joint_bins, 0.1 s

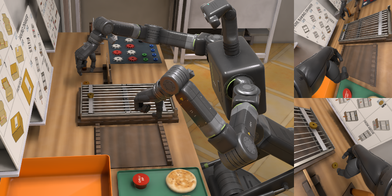R joints 101 34 -64 72 76 -74 4, 691 -180 893, 0 0 -100, 86 51 0, 24, tips 15 20 124, 15 74 125, 6 43 74, -10 40 66, -21 39 59. L joints 99 70 -42 99 107 -97 -13, 467 340 1006, 0 0 -100, -65 76 0, 11, tips 18 -29 107, 17 -65 108, 6 -44 74, -10 -40 66, -22 -39 59. Torso joints 130. Base. Camera 639 1454 1803, -12 -83 -54, -99 11 5

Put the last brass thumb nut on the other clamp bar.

124 129 128 130 126 131 128 65 128 128 128 128 128 128 128 128 128 128 128 128 128 128 128 128 128 128 128 128 128 128 29 128 128 128 128 128 128 128 128 128 128 128 128 128 128 128 128 128 128 128
